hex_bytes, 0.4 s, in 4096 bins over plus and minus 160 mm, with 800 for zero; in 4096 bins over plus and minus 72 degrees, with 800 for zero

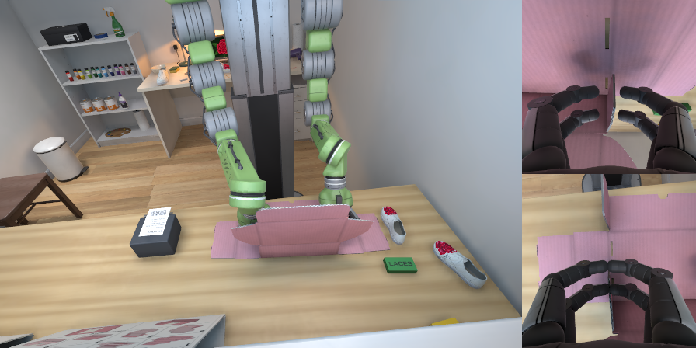R -64 617 488, 0 93 37, 100 0 -1, 0, tips 19 -8 130, 18 5 130, -18 8 129, -18 -7 130. L 170 640 460, 0 90 -44, 100 0 0, 25, tips 19 21 131, 18 -20 130, -18 -21 130, -18 21 130. Base. Camera 683, -6 64 77, 100 9 0

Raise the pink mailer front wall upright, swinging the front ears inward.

802800810800800800FFF8007FE8038008008008008008008008008009C38274E88076AF809CD8800800800800800800800800800800800800800800800
